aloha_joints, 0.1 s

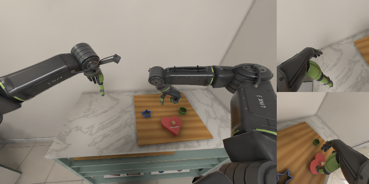R joints 105 55 -107 112 77 -115 149, 422 -346 174, 1 0 -100, -11 -99 0, 60, tips 15 9 124, 24 84 126, 6 84 126, -10 40 66, -22 39 60. L joints 97 13 -80 83 -119 89 -112, 570 -10 272, 0 0 -100, -100 0 0, 96, tips 15 12 123, 21 -106 124, 4 -106 125, -13 -107 122, -28 -104 102. Torso joints 463. Base. Camera 104 -33 583, 72 -29 -63, -37 -93 0
[1.700, 0.224, -1.399, 1.445, -2.076, 1.552, -1.959, 1.00, 0.015, 0.012, 0.123, 0.021, -0.106, 0.124, 0.004, -0.106, 0.125, -0.013, -0.107, 0.122, -0.028, -0.104, 0.102, 1.829, 0.960, -1.862, 1.957, 1.351, -2.006, 2.599, 0.63, 0.015, 0.009, 0.124, 0.024, 0.084, 0.126, 0.006, 0.084, 0.126, -0.010, 0.040, 0.066, -0.022, 0.039, 0.060, 0.463, 0.000, 0.000, 0.000]

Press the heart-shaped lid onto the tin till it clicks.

[1.701, 0.222, -1.398, 1.444, -2.075, 1.552, -1.959, 1.00, 0.015, 0.012, 0.123, 0.021, -0.106, 0.124, 0.004, -0.106, 0.125, -0.013, -0.107, 0.122, -0.028, -0.104, 0.102, 1.852, 0.943, -1.867, 1.931, 1.364, -2.008, 2.581, 0.63, 0.015, 0.009, 0.124, 0.024, 0.084, 0.126, 0.006, 0.084, 0.126, -0.010, 0.040, 0.066, -0.021, 0.039, 0.060, 0.463, 0.000, 0.000, 0.000]
